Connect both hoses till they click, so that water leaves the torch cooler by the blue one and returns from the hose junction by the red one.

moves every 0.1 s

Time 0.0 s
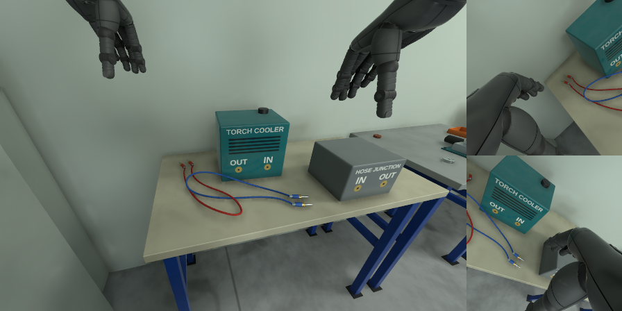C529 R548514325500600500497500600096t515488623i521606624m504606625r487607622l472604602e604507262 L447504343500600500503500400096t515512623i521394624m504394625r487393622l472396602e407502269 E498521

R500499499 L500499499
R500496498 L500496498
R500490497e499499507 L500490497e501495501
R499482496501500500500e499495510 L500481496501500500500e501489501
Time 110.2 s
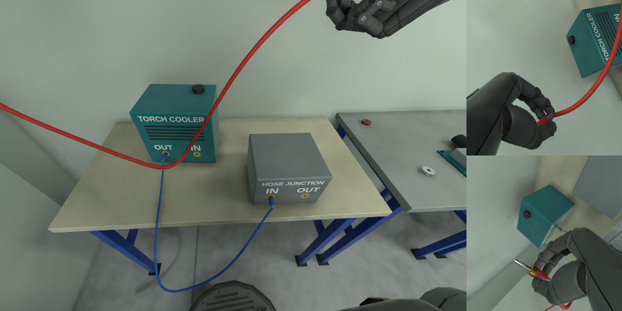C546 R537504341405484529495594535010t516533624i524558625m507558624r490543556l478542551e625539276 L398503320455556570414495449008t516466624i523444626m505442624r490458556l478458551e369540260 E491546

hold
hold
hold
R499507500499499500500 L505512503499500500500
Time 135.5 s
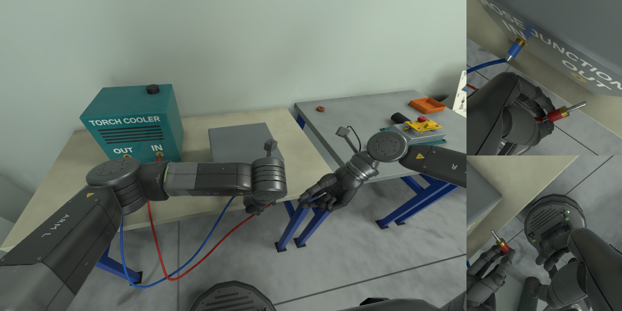C546 R546609312410529467528596509024t515527624i524566626m506566625r490540566l479539560e630554264 L526624318562578510577442473004t513463624i525443626m506444625r490458556l478459551e438577302 E491546

L501500495490485491500e496500500
L500499497491486491500
L500500499491487492500
L500499501492488493500
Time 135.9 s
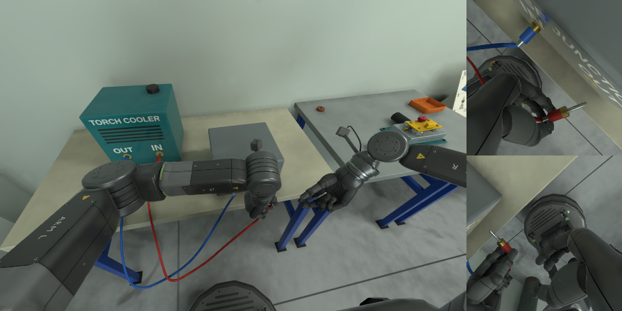C547 R546608312410529467528596509024t515527624i524566626m506566625r490540566l479539560e630554264 L527624317569571514572430497004t513463624i525443626m506444625r490458556l478459551e436579301 E491546

L499500501493489494500
L498500502494492495500
L498499503496494496500
hold
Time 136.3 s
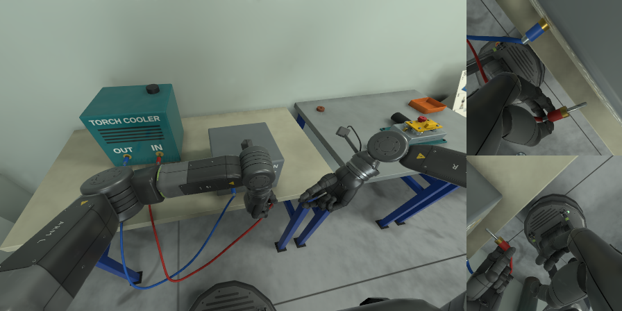C547 R546608312410529467528596509024t515527624i524566626m506566625r490540566l479539560e630554264 L527624319572567516566426512004t513463624i525443626m506444625r490458556l478459551e434582300 E491546

hold
Lt504478492r500499500
L500499499500500500500t505476490i496515494m499511494
L499499500t505472487i496517493m499513493
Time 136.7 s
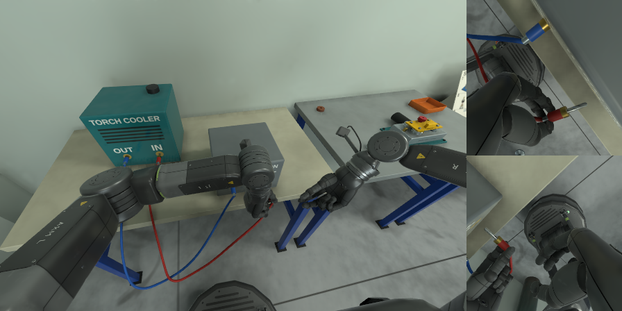C547 R546608312410529467528596509024t515527624i524566626m506566625r490540566l479539560e630554264 L527624319573567517565425513004t513462624i525443626m506444625r490457556l478459551e434582300 E491546

L499499502498497501500
L498500504497494501500
L499500504497492501500
L498499504497492501500t505481493i496512496m500509496r500499499
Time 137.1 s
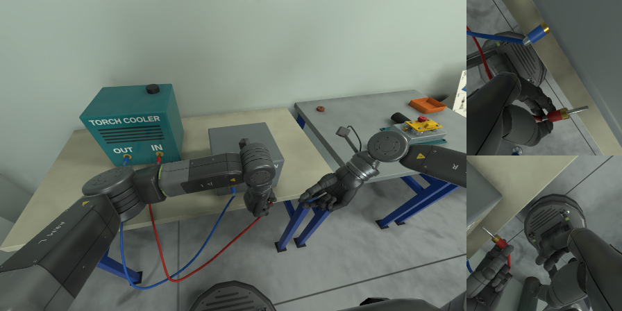C547 R546608312410529467528596509024t515527624i524566626m506566625r490540566l479539560e630554264 L526624320570568520565427520003t512462624i526443626m505444625r490457556l478459551e436582300 E491546

L498499504497493501500i496512495e505492503
L498499504498496501500e503488505
L499499504t505479492m500510495e502490504
L499499503t505478491i496513495m500511495e501495502
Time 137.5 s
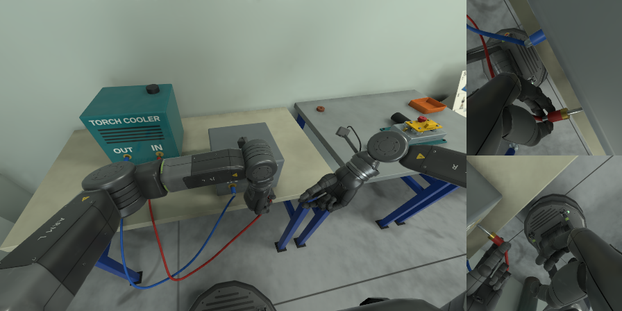C547 R546609312410529467528596509024t515527624i524566626m506566625r490540566l479539560e630554264 L526624322568570522565429526003t512462624i525443626m506444625r490456556l478459551e436579301 E491546

L499498502
L498499502t506475489i496515494m499512494
L498499504t506472488i497516493m498514493
L498499506
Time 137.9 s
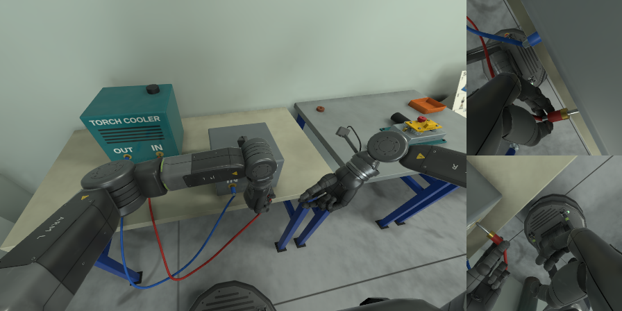C546 R546608312410529467528596509024t515527624i524566626m506566625r490540566l479539560e630554264 L526624323568570521565429526003t512462624i524443626m506444625r490456556l478459551e436579302 E491546

L498499507
L498499508
L499499501500500500500
L499499500
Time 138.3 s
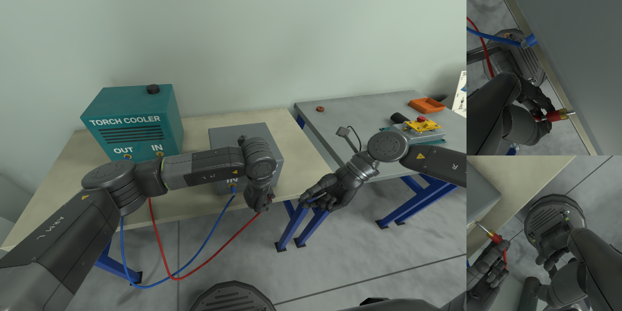C546 R546608312410529467528596509024t515527624i524566626m506566625r490540566l479539560e630554264 L526625324568570521565429526001t510460623i524443626m503445625r490456556l478459551e436579302 E491546

hold
hold
hold
hold
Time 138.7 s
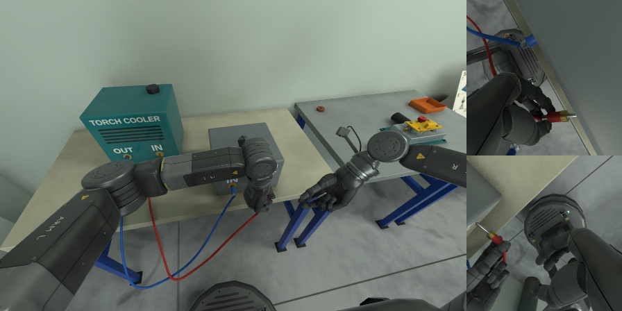C546 R546608312410529467528596509024t515527624i524566626m506566625r490540566l479539560e630554264 L526625323568570521565429526001t510460623i525444626m503445625r490456556l478459551e436579302 E491546

L499499500500499500500
L499499500499497499500
L499498499496495498500e500497501
L499499498494493498500e500494502
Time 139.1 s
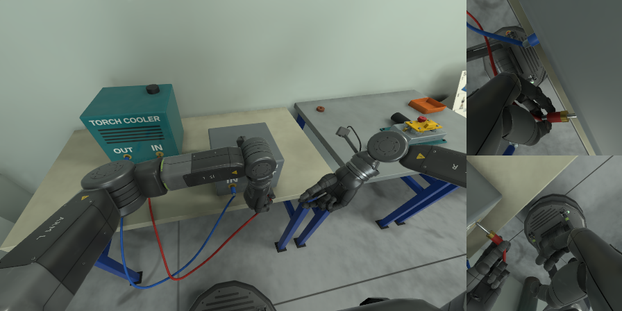C546 R546608312410529467528596509024t515527624i524566626m506566625r490540566l479539560e630554264 L526624323568570522563429530001t510460623i525444626m503445625r490456556l478459551e436578302 E491546

L500499497493493498500
L500499497493493498500t508475489i496515494m502512494e501498501
L500498497494493498500t507477491i496514495m502511495
L499498499496495499500t506482493i497512496m501509496
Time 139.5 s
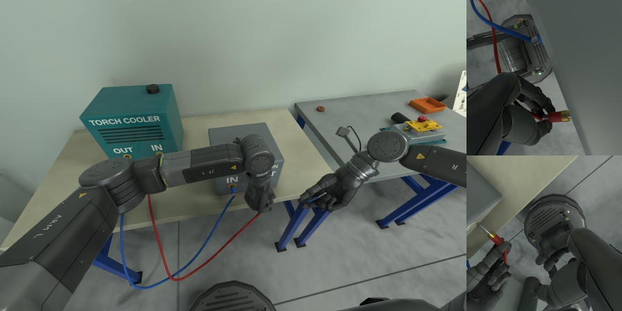C547 R546609312410529467528596509024t515527624i524566626m506566625r490540566l479539560e630554264 L526624322568570522558431543001t511461624i524443626m506445625r490456556l478459551e436577302 E491546

L499499501498498499500
L499499502t505481492
L498499502t506480492i497513495
L498499502
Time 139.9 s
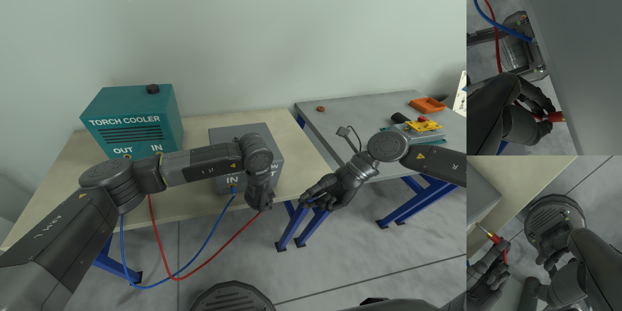C547 R546608312410529467528596509024t515527624i524566626m506566625r490540566l479539560e630554264 L526624323568570522556431546002t512461624i525443626m506445625r490456556l478459551e436577302 E491546

L499499503
L499499503
L498499504
L498499504
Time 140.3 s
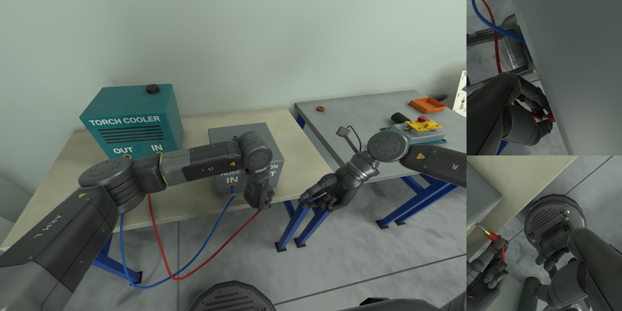C547 R546608312410529467528596509024t515527624i524566626m506566625r490540566l479539560e630554264 L526624325568570522556431545002t512461624i525444626m506445625r490456556l478459551e436577302 E491546

L498499505
L498498505t506479492m499510495
L498498507t506476490i496515494m499512494
L497499508t507473488i495516493m500513493
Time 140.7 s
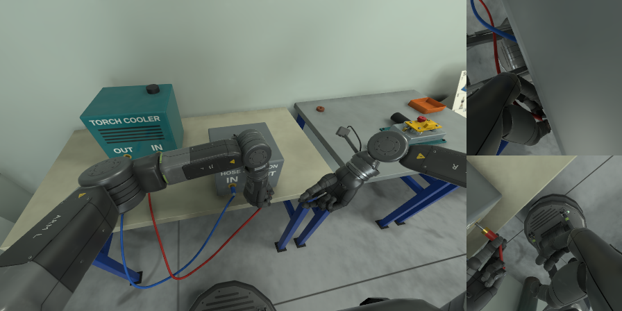C546 R546608312410529467528596509024t515527624i524566626m506566625r490540566l479539560e630554264 L525624326568570522556431545001t511460623i525443626m505445625r490456556l478459551e436577303 E491546

L497500509
Li496517493
hold
L498499500500500500500
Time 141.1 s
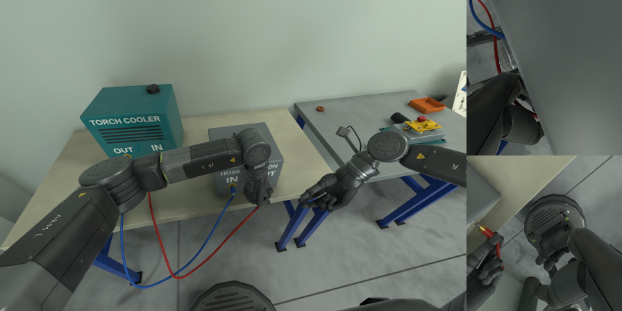C546 R546608312410529467528596509024t515527624i524566626m506566625r490540566l479539560e629554264 L525624327568570522556431545001t512460624i524443626m508445625r490456556l478459551e436577303 E491546

hold
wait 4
L499499500500500500500
hold
hold
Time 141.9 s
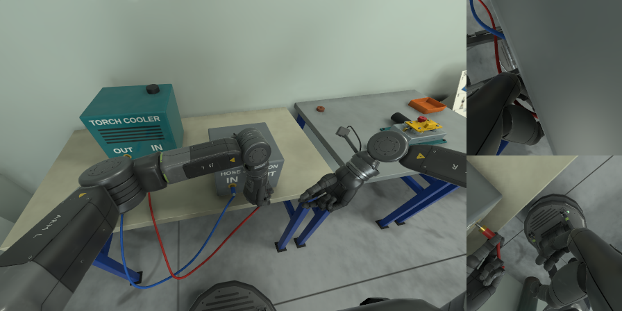C546 R546608312410529467528596509024t515527624i524566626m506566625r490540566l479539560e630554264 L525624327568570521556431546001t513460624i525444626m508445625r490456556l478459551e436577302 E491546

hold
R497495506502498499500 Lt505474488i496516493
R494492514505495497500 L498499501501500500500t504483493i497510496m497507496r500502502l500501501
R494489521508492495500 Lt503499499i498500498m498498499r500504505l501502505
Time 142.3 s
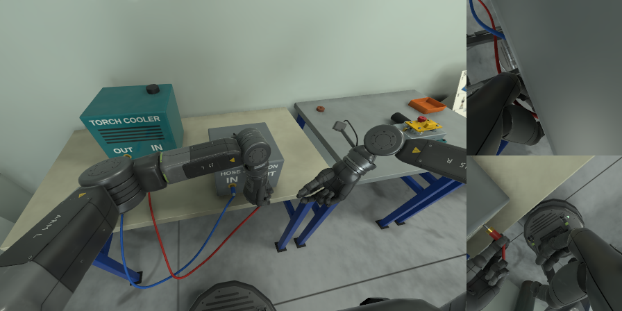C546 R545607315412532465529595513024t515527624i524566626m506566625r490540566l479539560e629554267 L525624327568570521556431546001t513460624i525443626m508445625r490457556l478459551e436577302 E491546

R495488523511490494500 Lt503509501i499494499m499492500r500501506l501503506
R496487524512488493500 L498499500501500501500t503511501i500493499m500492500r500501505l500501507
R496487524513488493500 L498499500502501501500t504511501i500494500m500493501l500500504
R496487525513488493500 L499499499503503501500t502505500i500497500m500498500r500500503l500499503
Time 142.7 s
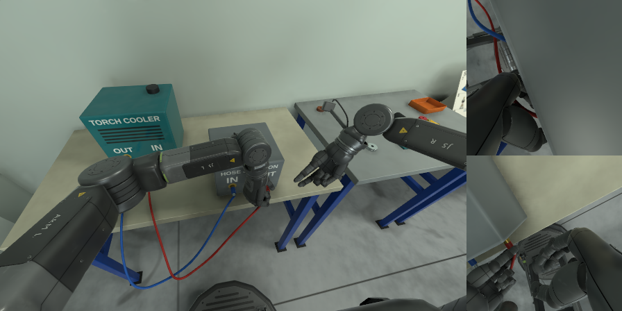C547 R544602326423548458535587536024t515527624i524566626m506566625r490540566l479539560e625554276 L525624327568570522557431544021t515471624i524436625m506436625r490460563l479461559e436576302 E491546

R496487525513488493500 L499499498504504501500t500501500r500500504
R495486525512488493500 L499499498505506501500t499498500i500501500m500501500r499500504
R494485525512488493500 L499500499506507502500r499500504
R492484526512488493500 L499499499507508502500
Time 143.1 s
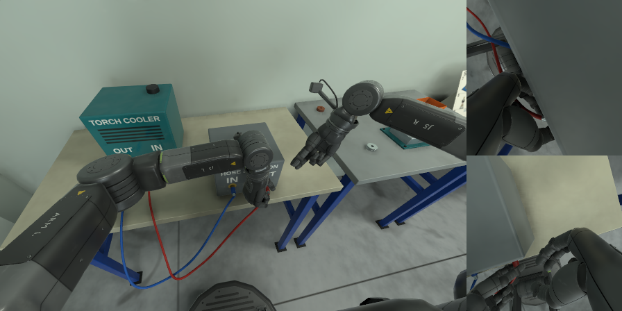C547 R543597337437563455534575557024t515527624i524566626m506566625r490540566l479539560e620553285 L525624327568570521562429533019t515470624i524436625m506436625r490460567l479460560e436575302 E491546

R490484525513487494500 L499499498507508502500
R487484525513487494500e485491520 L498499499507507502500
R485484524513488494500 L498499499506507502500r500499501
R483484524512488493500 L499499499505506501500
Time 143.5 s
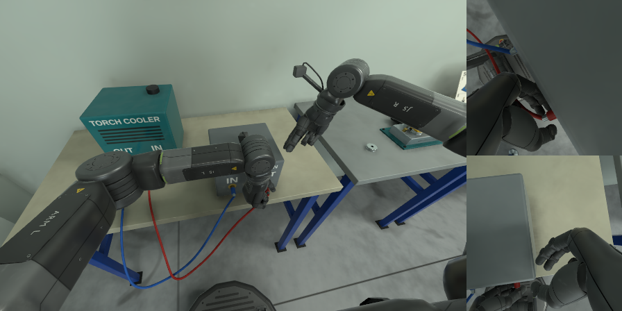C546 R539592348451576457528560575024t515527624i524566626m506566625r490540566l479539560e613551294 L525625327568570521567429520019t515470624i524436625m506436625r490460567l479460560e436574303 E491546

R482485523512488493500 L499500498505505501500r500499500
R480485522513488494500 L498499499504504501500
R478487520513488495500 L498499499503503500500
R477488519513487494500 L499499499502502500500r500499500
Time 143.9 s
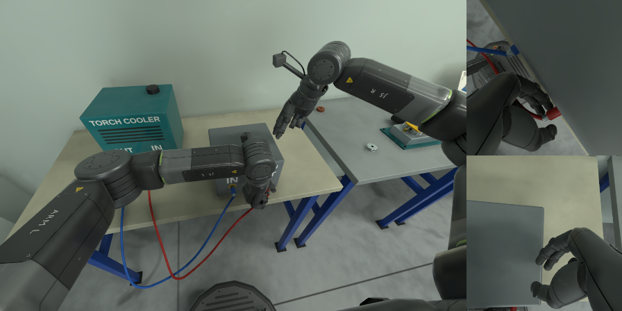C547 R531587358466587464518544588024t515527624i524566626m506566625r490540566l479539560e605548302 L525625327569569521569428513019t515470624i524436625m506436625r490460567l479460560e436573303 E491546

R477491518513487494500
R477495515513488495500
R478499513513488495500
R480503510513488494500
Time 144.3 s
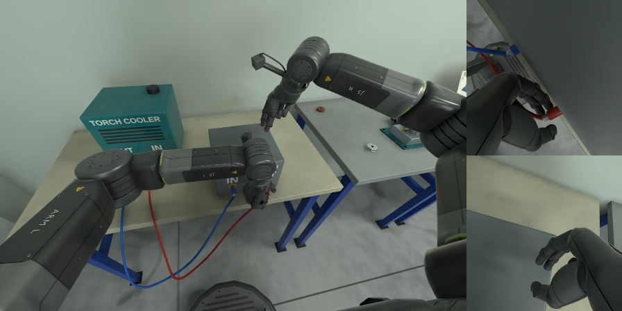C547 R524586364477594474505528596024t515527624i524566626m506566625r490540566l479539560e598546308 L526625327569570521569429512019t515470624i524436625m506436625r490460566l479460560e436573303 E491546

R483508508513488495500
R487516505512488495500 L498499499
R491521502512488495500
R494522499508492497500
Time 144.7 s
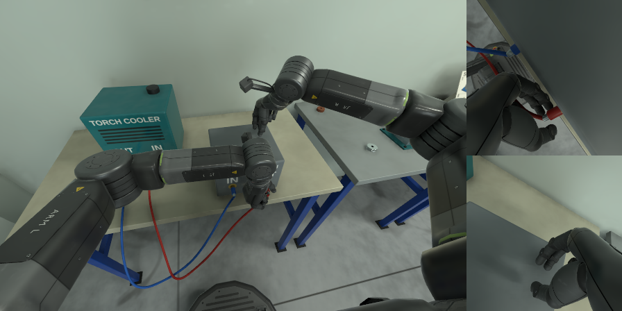C547 R519592368489599488489511599024t515527624i524566626m506566625r490540566l479539560e595549310 L526625327569570521569429512019t515470624i524436625m506436625r490460566l479460560e436573303 E491546

R498519498
R499520499
R499520499
R499518497m500503502
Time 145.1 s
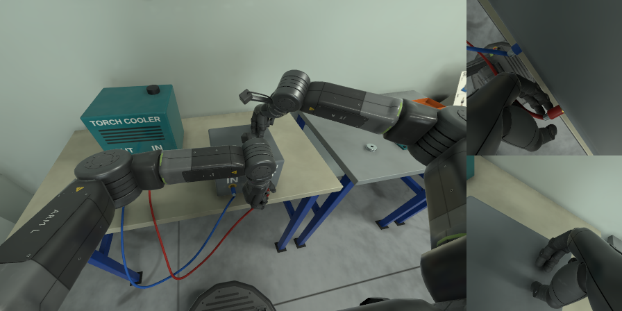C546 R518598370488599493487505599021t515527624i524563624m506562623r490540566l479539560e596552310 L526624327569570521569428512019t515470624i524436625m506436625r490460566l479460560e436573304 E491546

R500518496i500503501m500505503
Ri500504501m500506503 Lr500499500
Rm500507504
Ri500505502m501508505
Rm501508505
Ri500506502m501509505 Lr500500501
Rm501510505
Ri501507502m501511506
Rm501512506
Ri501508502m501513506
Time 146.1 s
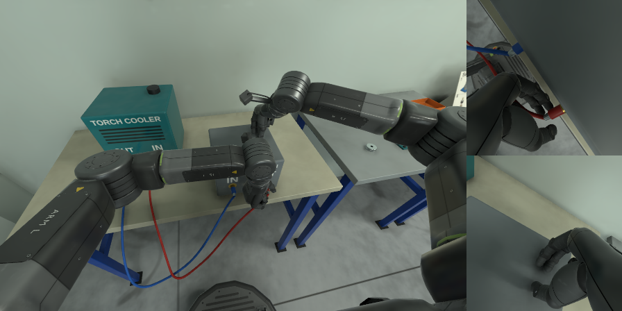C546 R518598370489599494487504599021t515527624i524564625m506563623r490540566l479539560e596552310 L526624327569570521569428512019t515470624i524436625m506436625r490460566l479460560e436573304 E491546

Lt500497500i500503500m500503500
Rm501514507 Lt500495500i500504500m500504500
Ri501508502m501514507 Li500505500m500505500
Rm501515507 Lt500496500i500499500m500505500
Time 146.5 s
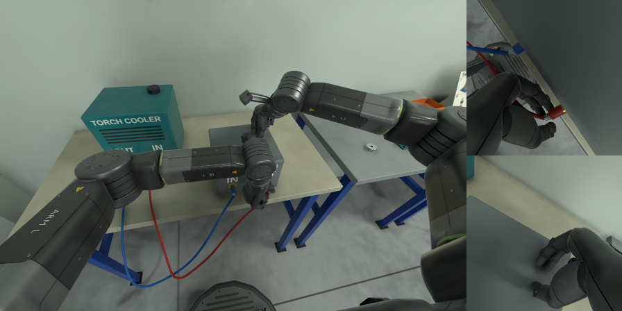C546 R518598370489599494487504599022t515527624i524565625m506564623r490540566l479539560e596552310 L525624327569570521569429512012t515466624i524438626m506440625r490460566l479460560e436573304 E491546

Ri501509502m501516507 Lt500496500m500505500
Lt500496500m500505500
Rm502517507 Lt500496500m500505500
Lt500495500m500503500
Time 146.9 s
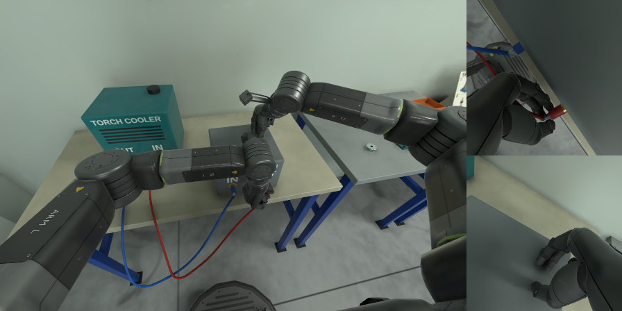C546 R518598370489599494487504599023t515527624i524566625m506564624r490540566l479539560e596552310 L526624327569570521569428512007t515462625i524437625m507444626r490460566l479460560e436573304 E491546

Rm502517507 Lt501488496i499507499m499507497r500500499l500500499
Rm501518507 Lt504469485i497517494m498517490r500500497l500500497
Lt507455471i496526489m498525484l501500497
Lt508454469i495526488m497525484r500500497
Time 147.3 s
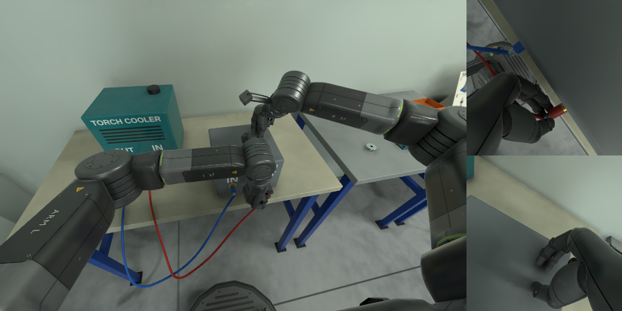C546 R518598370489599494487504599023t515527624i524566626m506564624r490540566l479539560e596552311 L526624327569569521569428512001t515459624i521440625m508447625r490459564l479460557e436573304 E491546

L498500504t507455469r500500497l501499498
Rm501519507 L496500508m498521486l500500498
Ri500507501 L494499515r499500497l500500498
L493499519t505457470i495523489l500500498
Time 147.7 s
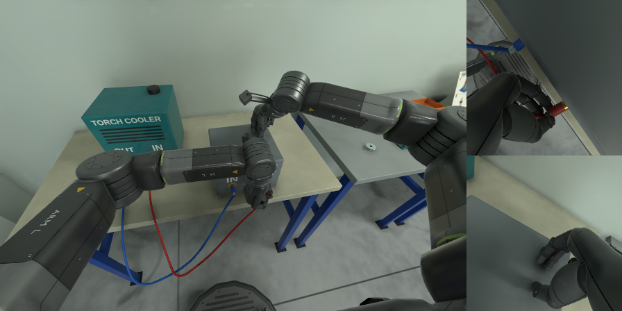C546 R518598370489599495487504599025t515527624i524569626m506565625r490540566l479539560e596552311 L526625327569570519569428512000t518457623i524441625m506453623r491459562l479460555e436573305 E491546

Ri500504500 L493499521r499500497l500499498
Ri500501500
Li497524489m498516489r500499497l500499498
Ri500498500
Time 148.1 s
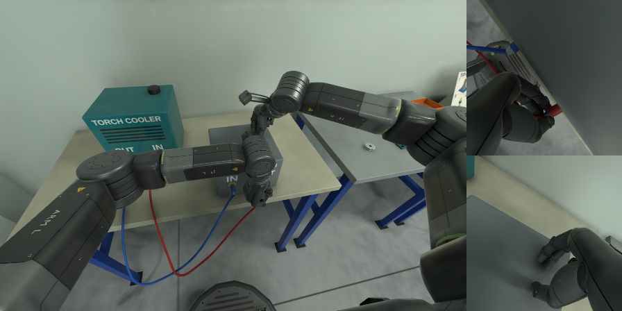C546 R518598371489599495487504599027t515527624i524572626m506566625r490540566l479539560e596553312 L526625329570569518568428513000t517457623i522441625m506454622r490458560l479459553e436573306 E491546

Ri500498500
Ri500497500 Lr500499497l500499498
Ri500497500
Ri500496500 L494500513
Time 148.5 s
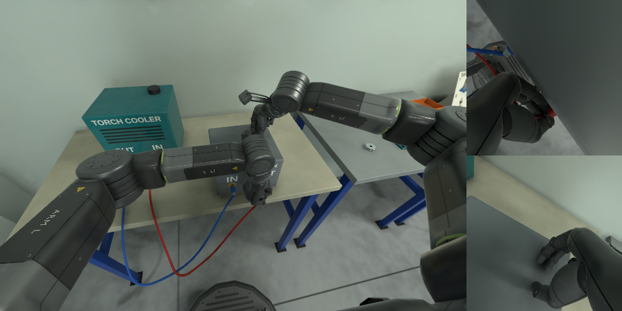C546 R518598371489599495487504599024t515527624i524569626m506564624r490540566l479539560e596553312 L526625330569569519568428512000t517457623i521441625m506454622r490457558l478458551e436573305 E491546

Rm501520507
Ri500496499m501521506 L494500512
Rm501522506 L494500514
Ri500496499 L493500515
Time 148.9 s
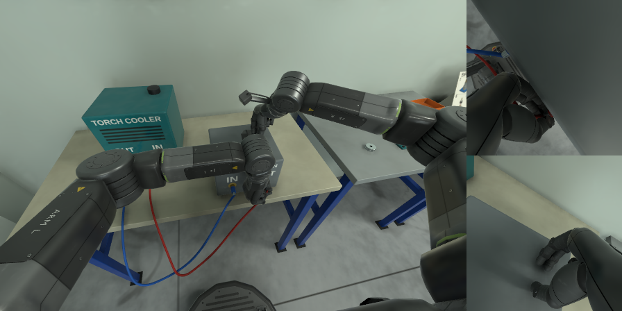C546 R518598370489599495487504599023t515527624i524566625m506564624r490540566l479539560e596553312 L526625330569569519568428512000t517457623i521441625m506454622r490456558l478458551e436573305 E491546

Rm501522507 L493500515
hold
hold
Ri500501500
Ri500502500
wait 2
L493500515
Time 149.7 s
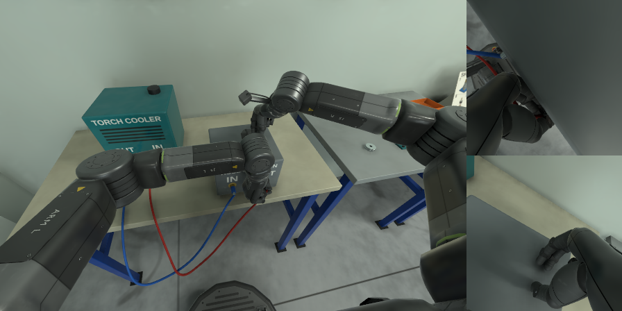C546 R518598370489599494487504599023t515527624i524566625m506565624r490540566l479539560e596553312 L526625331569569519569428512000t517457623i521441625m506454622r490456557l478458551e436573306 E491546

L493500516
L493500516
L493500515
L494500510
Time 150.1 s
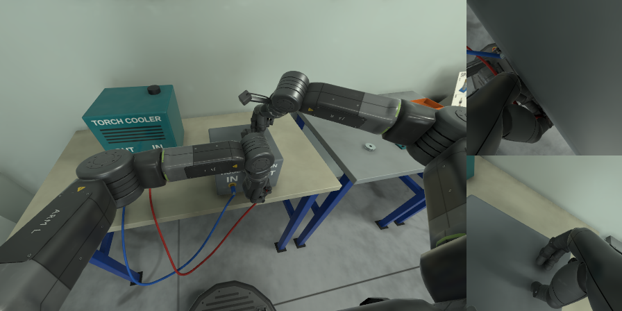C546 R518598371489599495487504599024t515527624i524566625m506566624r490540566l479539560e596553312 L526625332569569519569428512000t516457623i520441625m506454622r490456557l478458551e436573306 E491546

L495500504
Rm500521507 L496500499
L497500496
L497500496r499500498
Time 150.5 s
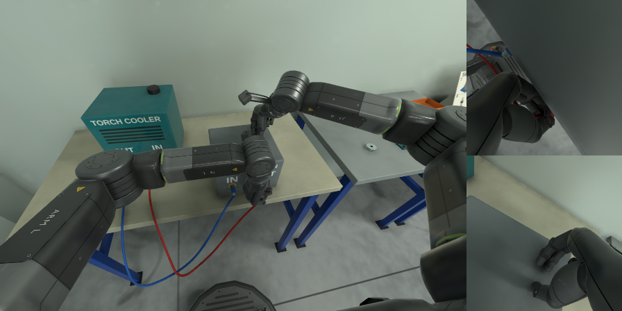C546 R518598370489599494487504599022t515527624i524565625m506563623r490540566l479539560e596552311 L526625330569569521568428512000t517457623i521442625m506454622r490456557l478458550e436573305 E491546

Ri500502501
Ri500503501m501525507
hold
R500517497t500502500i500501501m501513506 Lt504459472
R500514498t501507498i500499500m501503502l500500499 L497500500t502469482i499517492m499508494r500501501l500501501
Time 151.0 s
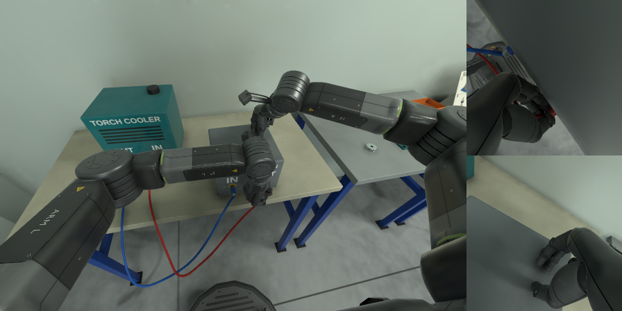C546 R518598369489599494487504599022t515528624i523565625m506563623r490540566l479539560e596552310 L526625329569569521568428511000t518457623i522442625m506454622r490456557l478458550e436573304 E491546

R500511498t501515496i499495499m500497500r500500497l500500498 L498500501500500500500t498494496i500504498m500493501r500503504l501503504
R500507497t502521493i499491497m500493498l501500497 L498499501t497512501i501495500m501482503r500503507l501503509
R500502496t501515495i499492498r500500497e502496499 L496497501500500500500t496515502i501493501m501481504r500501504
R500496496t499487504i501504502m500506504r500500502l500500502 L492493499t496515502i502493501m500485503r500500503
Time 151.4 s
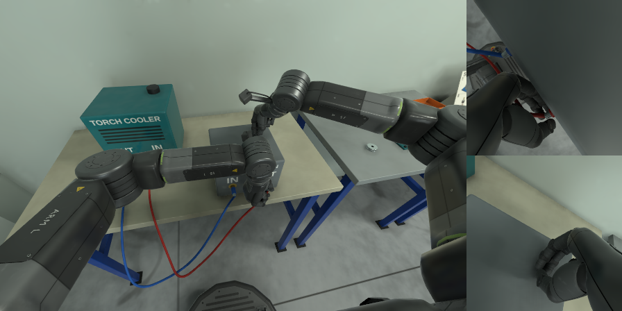C547 R518598368489599492487507599000t517547619i523557623m506557621r490540563l479539557e596551309 L526624329569569521568428512013t516466624i523437625m506439625r490459563l479461558e436572303 E491546

R500488497i501509504m501510505r500500502l500500502 L489488496t499507501i501496501m500496501r500500504
R499481498i501508503 L483482493t500501500i500499500
R499479498i500502500m500502500r500500501 L477476491i500501500
R497479498498503501500i500499499 L475473491
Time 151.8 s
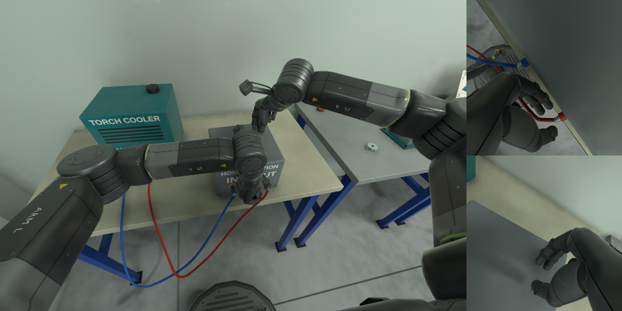C547 R518592368489599491487508599022t515529625i524566626m507566626r490540565l479539559e596548309 L519617326569569521568428511023t515472625i524434626m506435626r490459566l479461560e429569303 E491546

R494479498495507501500m500499499 L476473492
R487479495491512502500 L467471491
R479479492489515504500 L455470489
R470482488488518504500 L446470490501503501500
